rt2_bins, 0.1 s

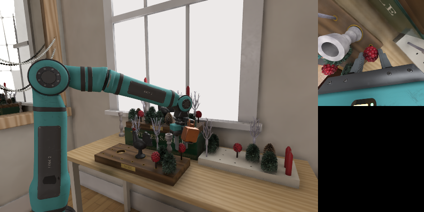R 567 -270 110, 0 0 -100, 87 -50 0, 41. Camera -162 -694 445, 78 60 -15, 61 -79 -2

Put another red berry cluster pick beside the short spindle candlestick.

0 128 128 127 128 128 128 172
